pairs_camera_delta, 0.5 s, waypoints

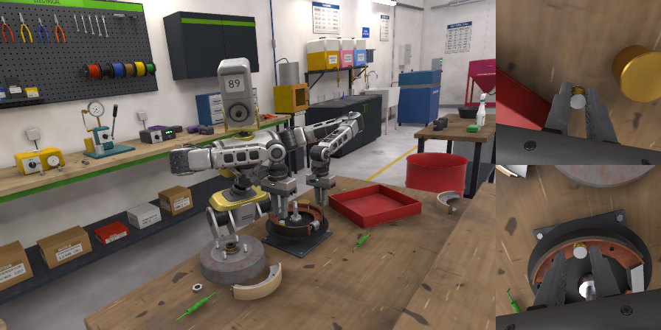R 105 155 970, 10 95 28, -70 -13 70, 26. L 302 154 1233, 10 95 28, -70 -14 70, 17. Base. Camera 567, -10 -95 -28

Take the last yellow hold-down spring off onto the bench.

R: position x=+10 y=+12 z=+12 rotation rx=-0.2 ry=+0.2 rz=-0.3 | L: position x=+6 y=+21 z=+12 rotation rx=+0.1 ry=+0.0 rz=-0.1 grip=-17 | base forward=-1 left=+0 turn_left=+0.0
